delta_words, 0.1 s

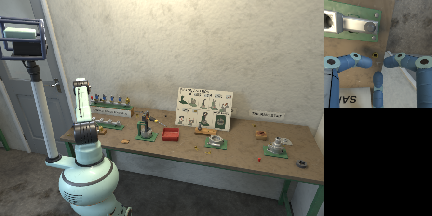R -709 947 1645, -17 98 -7, -79 -10 60, 23, tips 0 -20 132, 17 9 133, -17 10 132. Base. Camera 996, -2 49 87, 100 3 0

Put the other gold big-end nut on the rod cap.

R right 5 down 1 away 3 ccw 2 tipright 1 open 1i500500500m500500500 B500500500
